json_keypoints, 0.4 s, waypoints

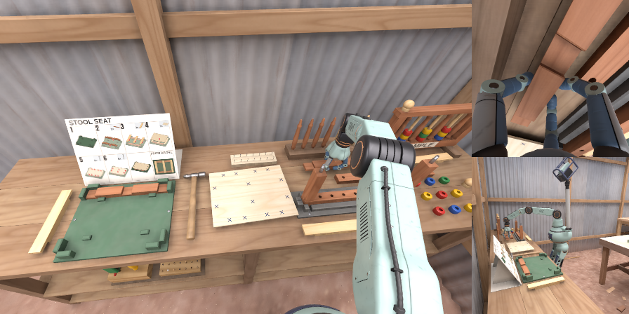R 619 -289 819, 0 0 -100, -100 -3 0, 36, tips 0 -38 146, 17 12 143, -16 12 143. Base. Head -5 48. Camera 48 203 1563, 67 -6 -74, -9 -100 0
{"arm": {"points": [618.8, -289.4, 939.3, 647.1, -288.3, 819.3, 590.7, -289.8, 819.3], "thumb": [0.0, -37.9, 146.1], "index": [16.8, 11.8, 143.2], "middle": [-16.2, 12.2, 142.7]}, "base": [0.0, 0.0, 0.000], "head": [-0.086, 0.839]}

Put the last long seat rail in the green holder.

{"arm": {"points": [612.6, -269.6, 1080.4, 632.2, -267.2, 960.3, 591.3, -271.3, 960.5], "thumb": [0.0, -12.4, 136.6], "index": [20.9, -4.0, 140.2], "middle": [-22.2, -2.9, 140.7]}, "base": [-0.1, -0.1, 0.000]}
